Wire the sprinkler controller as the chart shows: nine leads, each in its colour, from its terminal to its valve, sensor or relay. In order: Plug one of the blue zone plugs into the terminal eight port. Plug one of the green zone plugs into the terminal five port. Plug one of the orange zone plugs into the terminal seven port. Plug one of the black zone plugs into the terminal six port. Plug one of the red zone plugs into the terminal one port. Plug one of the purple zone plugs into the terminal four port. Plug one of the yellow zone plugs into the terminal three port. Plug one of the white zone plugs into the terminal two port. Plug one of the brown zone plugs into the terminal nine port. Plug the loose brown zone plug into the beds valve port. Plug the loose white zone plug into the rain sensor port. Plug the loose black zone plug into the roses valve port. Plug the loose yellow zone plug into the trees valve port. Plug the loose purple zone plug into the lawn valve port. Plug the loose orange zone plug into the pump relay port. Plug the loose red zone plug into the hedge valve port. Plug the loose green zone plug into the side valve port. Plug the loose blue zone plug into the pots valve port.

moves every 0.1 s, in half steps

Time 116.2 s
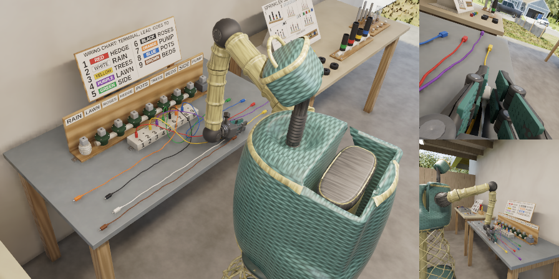C541 R555833662566531569572500431014e525696634

hold
hold
hold
R498492498500498500500
R494480497498498502500
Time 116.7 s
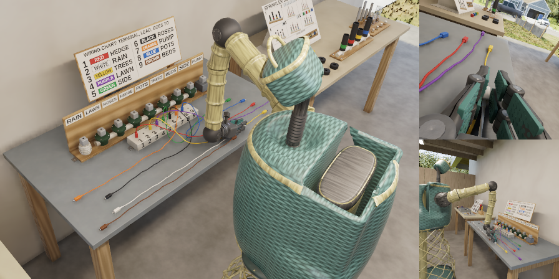C541 R555832662565531569573500431012e525695633

R485464493493494507500
R475450490489490511500e539426490
R459436488483486514500e557406486
R446432485478482516500e568396481
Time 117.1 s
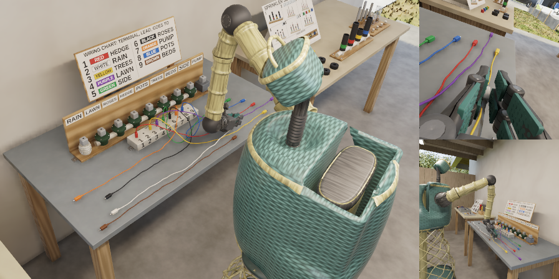C541 R549823661558541570577500436012e533680631

R432436487476480519500e574400479
R426442485474480519500e579414482
R420448488474480517500e577428486
R416452488474478517500e575440488
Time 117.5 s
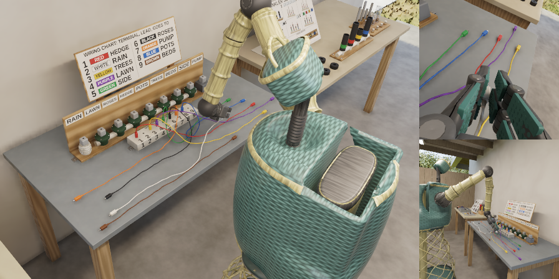C541 R533810658541561568586500449012e549661627

R414458488471478515500e572454493
R410460489471478513500e568466499
R408464489469478513500e563478506
R408468489469480513500e556490513
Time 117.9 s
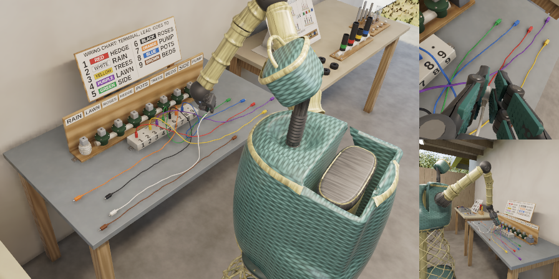C541 R512800655522580556594499465012e563653626

R406470489469480511500e548502519
R404474487469478509500e541514524
R402478488469478509500e531524531
R404480487469478509500e522534536
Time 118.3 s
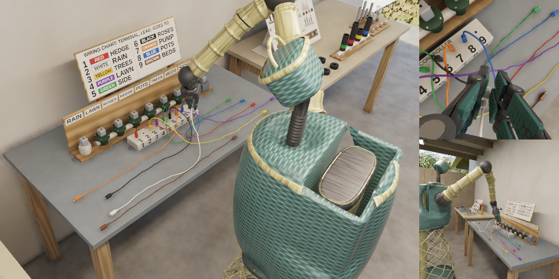C541 R492794652509591540598499480012e570655631

R402484490467480507500e512544539
R402488488466480505500e500554542
R402492488466478503500e488562541
R402496488468478503500e474566539
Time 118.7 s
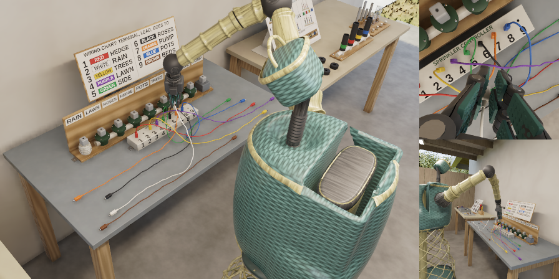C541 R473791650502598520600499494012e570665638

R404504487468480501500e461572536
R402510486466480501500e449576531
R404518485466478499500e438582526
R406526485468478497500e430586519
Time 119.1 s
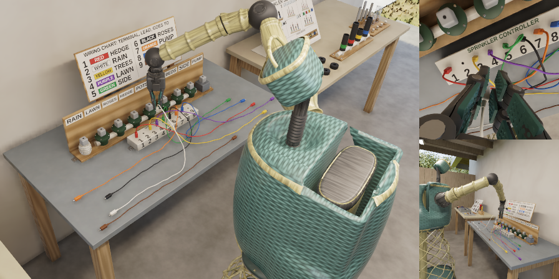C541 R451793647501600494599499512012e559681645

R414540484468480497500
R424552485469482495500
R440562488476484496500
R455568488481488496500
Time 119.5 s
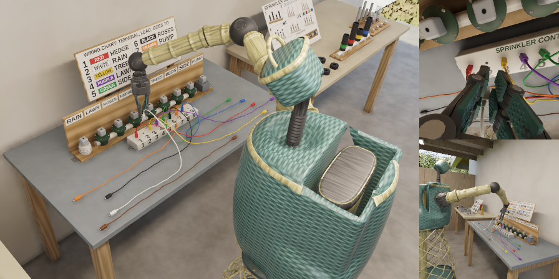C541 R437802645506597476597500524012e543699646

R473564491488492497500
R487554493
R498538498498500500500
R502522500
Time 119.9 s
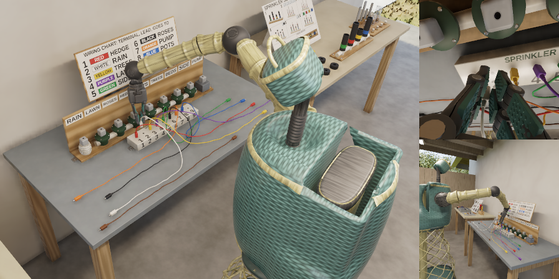C541 R433814644509595470596500528012e536709645

R502510498
R500504498
hold
hold
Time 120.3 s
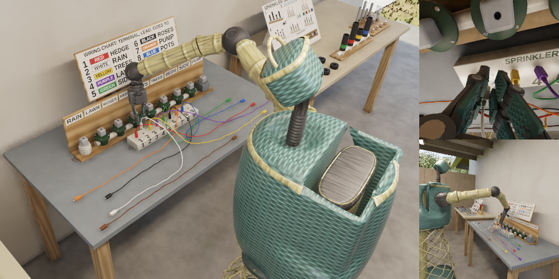C541 R433815644509595470596500527012e536710645

R502502502
R504506504
R506512503
R508516503
